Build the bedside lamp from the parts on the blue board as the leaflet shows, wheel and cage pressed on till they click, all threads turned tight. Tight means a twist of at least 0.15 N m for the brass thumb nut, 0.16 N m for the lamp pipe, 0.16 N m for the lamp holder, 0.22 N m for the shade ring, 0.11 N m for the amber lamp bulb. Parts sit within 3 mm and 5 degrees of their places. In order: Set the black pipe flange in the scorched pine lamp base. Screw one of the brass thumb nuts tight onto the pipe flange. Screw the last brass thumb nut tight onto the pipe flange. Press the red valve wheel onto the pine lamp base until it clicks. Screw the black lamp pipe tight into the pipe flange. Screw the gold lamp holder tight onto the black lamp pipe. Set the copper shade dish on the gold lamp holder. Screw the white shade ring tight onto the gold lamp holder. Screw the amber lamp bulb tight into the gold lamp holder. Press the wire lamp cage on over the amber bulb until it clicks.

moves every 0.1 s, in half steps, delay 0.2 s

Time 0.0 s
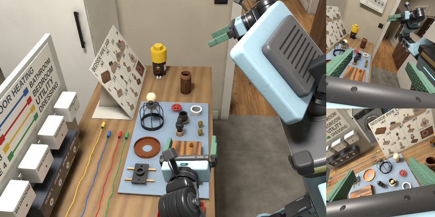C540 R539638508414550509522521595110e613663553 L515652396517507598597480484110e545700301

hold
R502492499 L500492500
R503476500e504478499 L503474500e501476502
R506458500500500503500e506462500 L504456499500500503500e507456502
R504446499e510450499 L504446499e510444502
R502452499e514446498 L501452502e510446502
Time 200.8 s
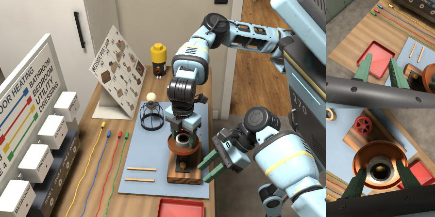C540 R512693434501600499589498455062e540627505 L522675384432571481473499596035e586649324

R500500500500386500500e497510500
R500502500500388500500
R500500500500388500500
R498500501500386500500e497514503
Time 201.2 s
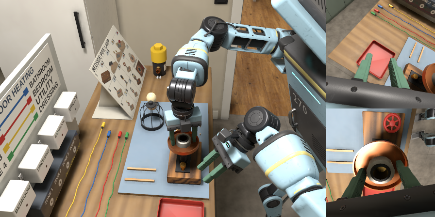C540 R512694434502600500596498529062e539629505 L522676384432571481473499596035e586649324

R500500500500386500500
R500500500500386500500e498508501
R500500500500386500500
R500500500500388500500
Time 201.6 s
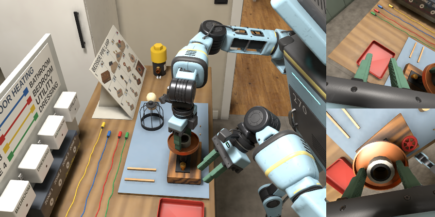C540 R512693434501600501530499595062e538633505 L522676384432571481473499596035e586649324

R500502500500396500500e498508501
R500500500500434500500
R500498500500476500500
hold
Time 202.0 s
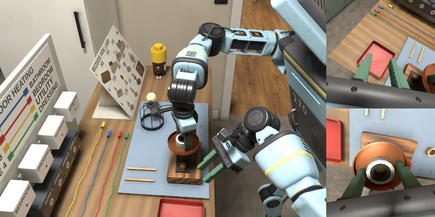C540 R511693434500600501461499592062e538635505 L522676384432571481473499596035e586649324

hold
R500500500500534500477
R500500500500568500500
R500502500500592500500e502490499
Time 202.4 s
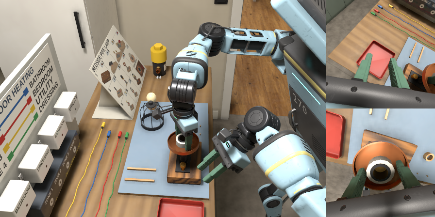C540 R512693434500600501463499593062e538635505 L522676384432571481473499596035e586649324

R500502500500606500500
R500502500500610500500e503488500
R500502500500610500500
R500502500500612500500e503488500
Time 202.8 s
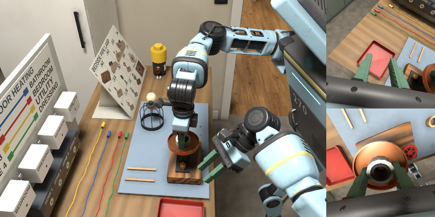C540 R512693434502600501543499590050e538633505 L522676384432571481473499596035e586649324

R500502500500612500500
R500502500500612500500e503486500
R500502500500612500500
R500502500500610500500e504484499
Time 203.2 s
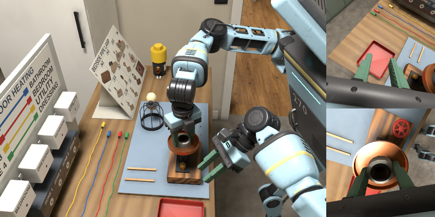C540 R512694434502600499596498528050e539630505 L522676384432571481473499596035e586649324

R500500500500610500500
R500500500500612500500
R500500500500612500500e505482496
R500500500500612500500
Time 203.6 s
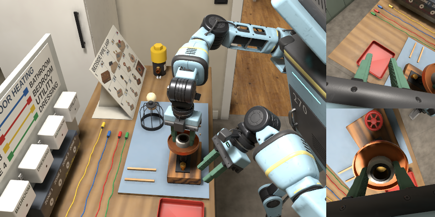C540 R512694434501600499585498447050e540627505 L522676384432571481473499596035e586649324

R500500500500612500500e507478496
R500500500500612500500
R500500500500612500500e508478488
R499500498500610500500
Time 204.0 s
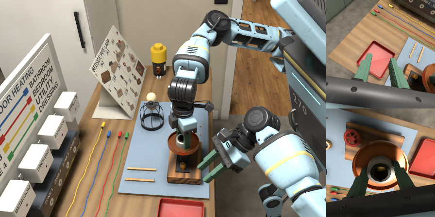C540 R511694434500600498526498403050e541624504 L522676384432571481473499596035e586649324

R499500498500606500500e510478487
R500500500500586500500
R499500498500560500500
R499500498500532500500
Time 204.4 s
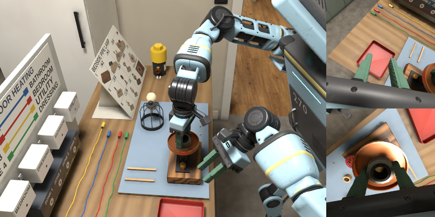C540 R511694434500600499443499418050e543618501 L522676384432571481473499596035e586649324

hold
hold
R499500498500514500500
R499500498500524500500
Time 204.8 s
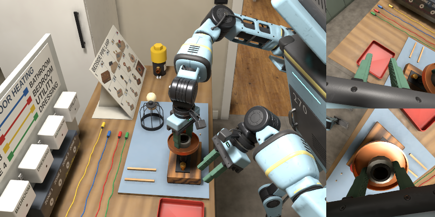C540 R511694434499600499433499426050e543618501 L522676385432571481473499596035e586649324

R499500498500518500500
hold
hold
R499500498500502500514
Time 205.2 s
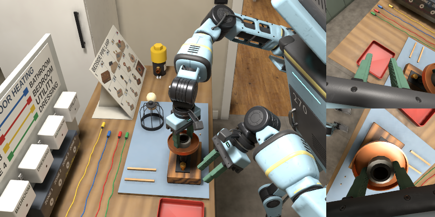C540 R511694434499600500425499434050e543617501 L522676385432571481473499596035e586649324

hold
hold
hold
R501496502
